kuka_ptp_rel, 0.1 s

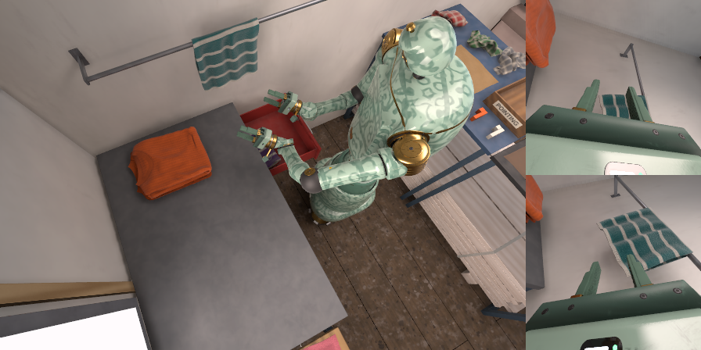R joints 9 4 -31 100 -91 -42 19, 543 -110 1021, 94 -7 32, -32 2 95, 48. L joints 75 18 -115 79 -15 -99 70, 638 88 1019, 95 -6 32, -32 3 95, 48. Torso joints 361. Base. Camera 483 661 1996, 4 -37 -93, -99 -12 1

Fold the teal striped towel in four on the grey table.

R: PTP_REL {A1 0.22, A2 -0.01, A3 -0.17, A4 -0.38, A5 -0.53, A6 -0.56, A7 0.83}
L: PTP_REL {A1 0.02, A2 0.06, A3 -0.05, A4 -0.02, A5 -0.32, A6 -0.03, A7 0.21}
